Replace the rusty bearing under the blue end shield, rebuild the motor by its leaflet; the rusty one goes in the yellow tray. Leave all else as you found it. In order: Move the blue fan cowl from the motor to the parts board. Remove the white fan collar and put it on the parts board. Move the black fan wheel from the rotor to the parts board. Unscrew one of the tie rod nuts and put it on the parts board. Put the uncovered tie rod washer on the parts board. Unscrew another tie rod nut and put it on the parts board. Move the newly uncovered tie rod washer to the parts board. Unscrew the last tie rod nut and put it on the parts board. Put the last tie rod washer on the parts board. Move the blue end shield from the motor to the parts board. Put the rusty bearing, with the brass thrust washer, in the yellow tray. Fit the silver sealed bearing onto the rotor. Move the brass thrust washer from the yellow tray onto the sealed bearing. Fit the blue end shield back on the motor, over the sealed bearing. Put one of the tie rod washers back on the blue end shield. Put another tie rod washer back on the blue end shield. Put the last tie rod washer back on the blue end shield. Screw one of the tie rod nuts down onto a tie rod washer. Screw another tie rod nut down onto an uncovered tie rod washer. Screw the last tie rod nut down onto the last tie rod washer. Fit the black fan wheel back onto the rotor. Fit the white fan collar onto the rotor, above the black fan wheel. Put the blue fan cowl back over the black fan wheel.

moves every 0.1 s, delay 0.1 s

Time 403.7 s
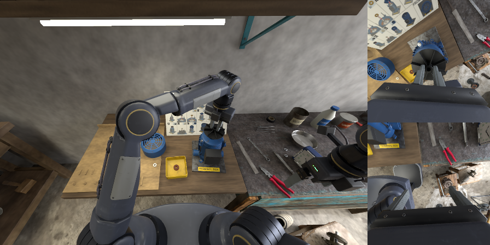C546 R596603286500600500600500504104e600562210 L539613351500600500582500443021e473554308

hold
hold
hold
L499506499
L498512499
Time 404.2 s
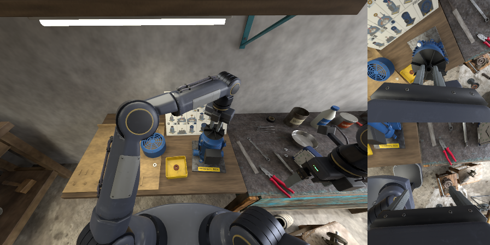C546 R596602286500600500600500504104e600562210 L539614351500600500582500443021e473555309

L498515499
L499513499
L499510499
L499507499
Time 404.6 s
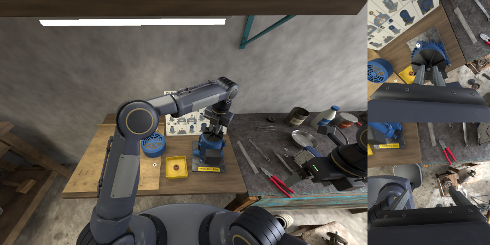C546 R596602286500600500600500504104e600562210 L539620351500600500582500443021e473556310

hold
hold
L499501499500500500512
hold
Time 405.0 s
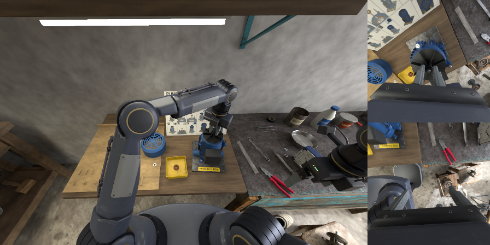C546 R596602286500600500600500504104e600562210 L539621351500600500582500443021e473556310

hold
hold
L499499499
L499489499
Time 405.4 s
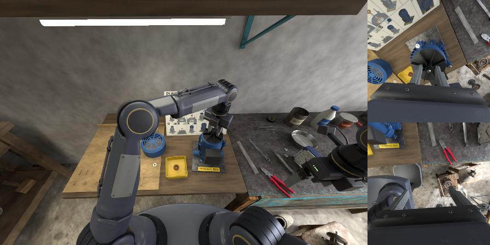C546 R596602286500600500600500504104e600562210 L539621351500600500582500443033e473556310

L496479498
L482477495500497500500
L465485491500493500500
L452497489500490500500
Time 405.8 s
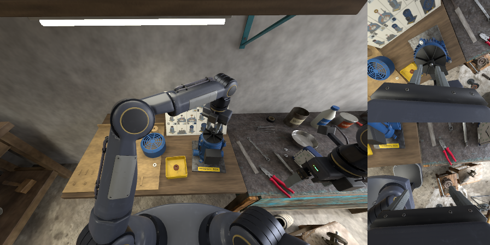C546 R596602286500600500600500504104e600562210 L534614350500600500584500446033e470553308

L450510488500489500500
L450521488500489500500
L453527489500489500500
L453530489500489500500
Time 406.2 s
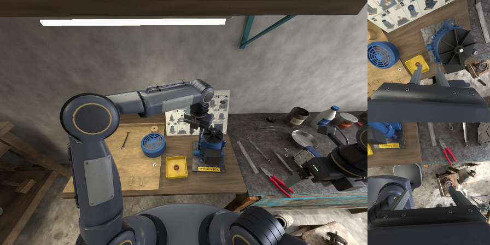C546 R596602286500600500600500504104e600562210 L512621345500600500592500461033e451544300

L455530489500489500500
L454530489500489500500
L453531489500489500500
L453531489500489500500e476498491
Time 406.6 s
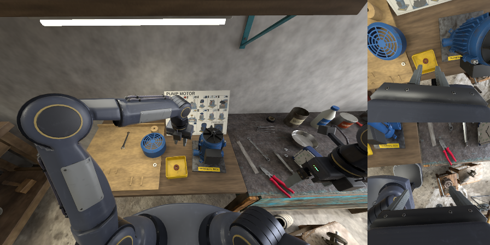C546 R596602286500600500600500504104e600562210 L493634341500600501597500477033e440541294

L455530489499490500500
L454531489499489500500
L454531490500489500500
L455532490500489500500
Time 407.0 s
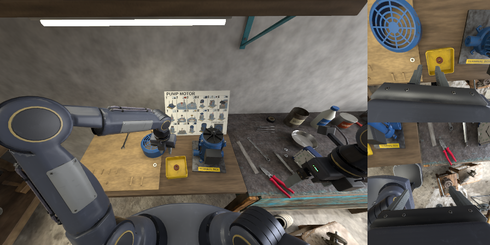C546 R596603286500600500600500504104e600562210 L475648337500600500600500492033e432542291

L458533490500490500500
L469536492500493501500
L480537495500496501500
L491531498500498500500
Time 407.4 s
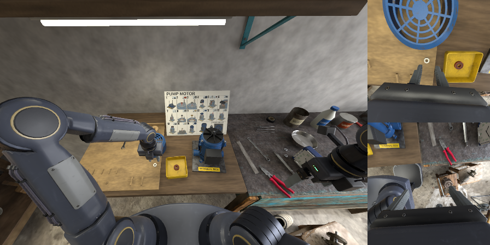C546 R596602286500600500600500504104e600562210 L462662334500600500600500503033e430544295

L497521499
L500510499
L500502499
hold
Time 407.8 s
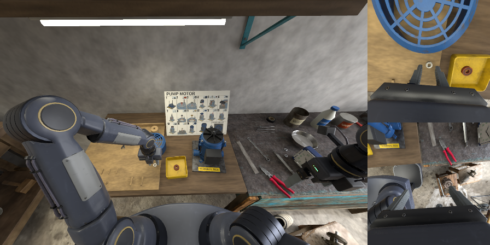C546 R596603286500600500600500504104e600562210 L461668333500600500600500503033e431547299

hold
L500508500
L501516500
L500516500
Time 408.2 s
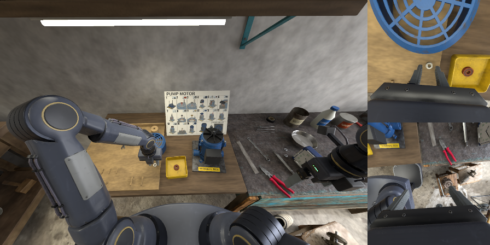C546 R596603286500600500600500504104e600562210 L461671334500600500600500503033e432548301

L500511499501500500500
L500506499
hold
hold
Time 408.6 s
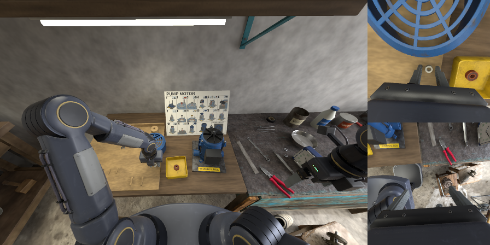C546 R596603286500600500600500504104e600562210 L461674334500600500600500504033e433549303

L500501499500500500495
hold
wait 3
L499501500500500500495
hold
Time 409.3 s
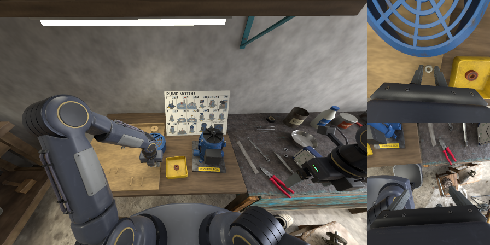C546 R596603286500600500600500504104e600562210 L461674334500600500600500504023e433549303

L499501500500500500495
hold
L500501500500500500495
hold
L500501499500500500495
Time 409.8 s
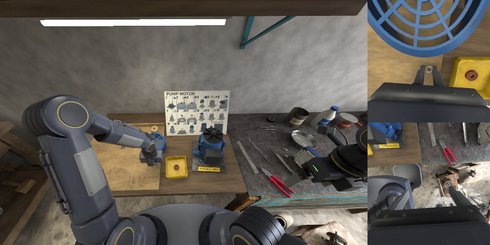C546 R596603286500600500600500504104e600562210 L461674334500600500600500504019e433549303

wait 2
L500490500500500500490
L502480500500501500500
L513470502500504500500
L526465505500507500500
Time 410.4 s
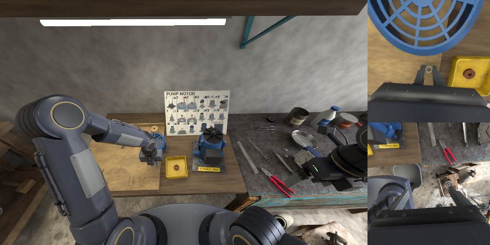C546 R596603286500600500600500504104e600562210 L462669334500600500600500503019e432546299

L536462508500509500500
L540462508500510500500
L540464508500510500500
L540464508500510500500
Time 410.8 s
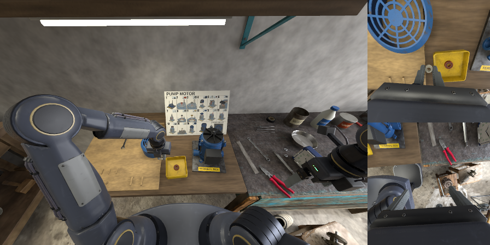C546 R596603286500600500600500504104e600562210 L477654337500600500599500490019e436543296

L540465508500510500500
L540464508500510500500e512502505
L541463508500510499500e514503507
L539464508500510499500
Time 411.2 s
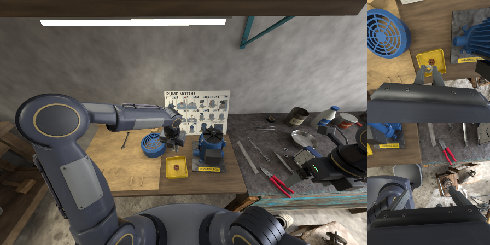C546 R596602286500600500600500504104e600562210 L494639341499600500597501475019e441543297

L541463508500510500500
L541464508500510500500
L541464508500510500500
L541465508500510500500
